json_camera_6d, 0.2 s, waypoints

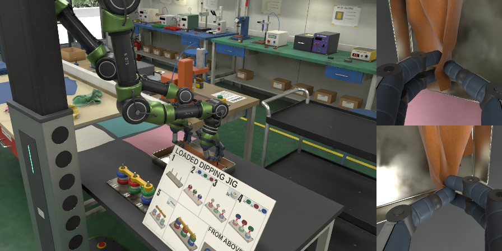R 111 147 1471, 22 79 57, 74 -51 43, 0, tips 0 9 139, 12 15 145, -12 18 145. L -18 82 1614, 22 79 57, -74 51 -43, 0, tips 0 14 144, 12 -5 145, -12 -3 146. Base. Camera 814, 2 -91 -41
{"right": {"position": [0.111, 0.147, 1.471], "rotation": [-0.631, -0.324, 0.705, 0.743, -0.514, 0.429], "gripper": 0.000, "thumb": [0.000, 0.009, 0.139], "index": [0.012, 0.015, 0.145], "middle": [-0.012, 0.018, 0.145]}, "left": {"position": [-0.018, 0.082, 1.614], "rotation": [0.635, 0.324, -0.702, -0.741, 0.514, -0.433], "gripper": 0.000, "thumb": [0.000, 0.014, 0.144], "index": [0.012, -0.005, 0.145], "middle": [-0.012, -0.003, 0.146]}, "base": [0.000, 0.000, 0.000]}

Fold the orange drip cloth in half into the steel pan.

{"right": {"position": [0.105, 0.155, 1.468], "rotation": [-0.631, -0.325, 0.704, 0.745, -0.506, 0.434], "gripper": 0.000, "thumb": [0.000, 0.019, 0.133], "index": [0.012, 0.002, 0.140], "middle": [-0.012, 0.008, 0.141]}, "left": {"position": [-0.024, 0.089, 1.610], "rotation": [0.635, 0.325, -0.701, -0.743, 0.507, -0.437], "gripper": 0.000, "thumb": [0.000, 0.011, 0.143], "index": [0.012, -0.003, 0.145], "middle": [-0.012, -0.001, 0.145]}, "base": [0.000, 0.000, 0.000]}
